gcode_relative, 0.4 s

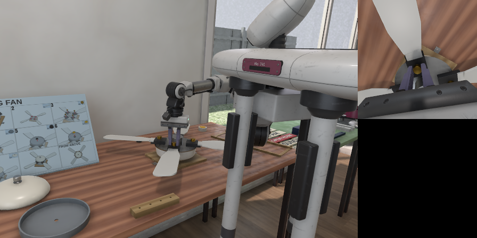R 467 219 107, 0 0 -100, 55 83 0, 20. Base. Camera -510 637 490, 88 -39 -25, -40 -92 4

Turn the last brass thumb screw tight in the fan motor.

G91 G1 X0.2 Y-0.8 Z-0.4 A-0.1 B0.0 C42.7 S35.2
